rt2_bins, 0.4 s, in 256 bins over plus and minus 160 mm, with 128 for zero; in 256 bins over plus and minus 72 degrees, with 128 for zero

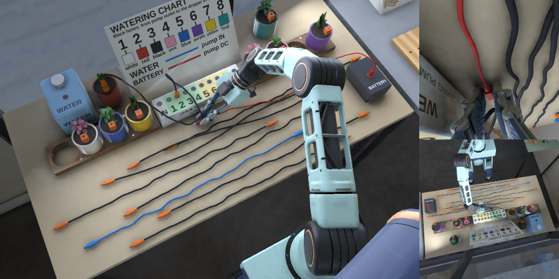R 590 23 24, -1 71 -71, -100 -2 0, 13. Base. Camera 47 268 1200, 36 -18 -92, -45 -89 -1

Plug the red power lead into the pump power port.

0 117 81 167 122 128 133 255 128 128 128
